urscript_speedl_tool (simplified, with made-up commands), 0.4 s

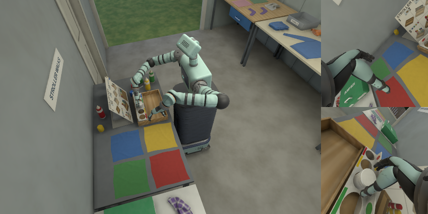R -282 1234 1087, 0 100 0, -1 0 -100, 74, tips 13 -4 105, 18 83 106, 3 82 106. L -86 959 708, 0 100 0, 97 0 24, 81, tips 13 10 103, 18 -89 104, 3 -90 105. Base. Camera 1356, -5 77 64, 100 7 0

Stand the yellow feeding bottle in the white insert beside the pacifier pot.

right: speedl(in_tool([0.012, -0.086, -0.089, 0.00, 0.00, 0.31]), a=5)
right: rq_move(20)
right: set_thumb([0.000, 0.000, 0.000])
right: set_index([0.000, 0.000, 0.000])
right: set_middle([0.000, 0.000, 0.000])
left: speedl(in_tool([0.000, 0.000, 0.000, 0.00, 0.00, 0.00]), a=5)
left: rq_move(0)
left: set_thumb([0.000, 0.000, 0.000])
left: set_index([0.000, 0.000, 0.000])
left: set_middle([0.000, 0.000, 0.000])
set_base([0.000, 0.000, 0.000])
